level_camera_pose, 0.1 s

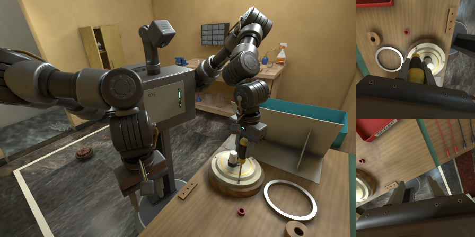R -104 386 288, 0 100 0, -83 0 -56, 56. L 197 399 465, 0 100 0, -57 0 82, 29. Base. Camera 634, -3 48 88, 100 7 0
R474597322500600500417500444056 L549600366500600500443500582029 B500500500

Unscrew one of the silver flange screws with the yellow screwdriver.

R474596322500600500417500444056 L549600366500600500497500600000
